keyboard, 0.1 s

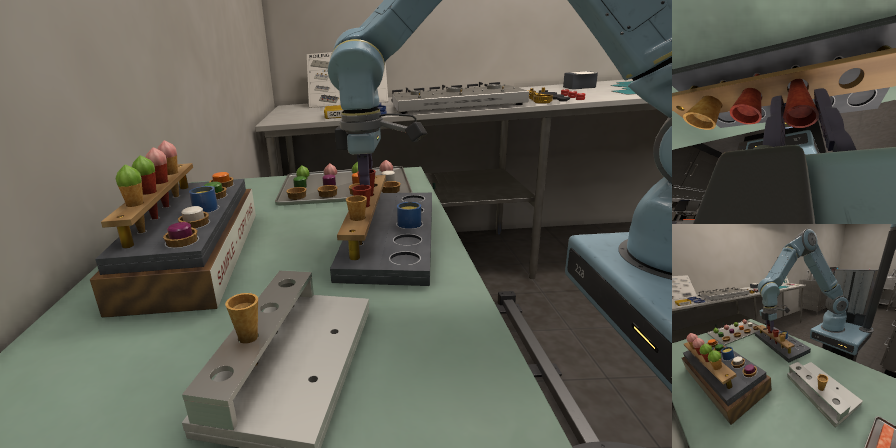R 32 229 764, 1 100 -1, 19 1 98, 31. Base. Camera 1186, -3 37 93, 100 8 0

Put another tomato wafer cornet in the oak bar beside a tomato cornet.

> f4 x1
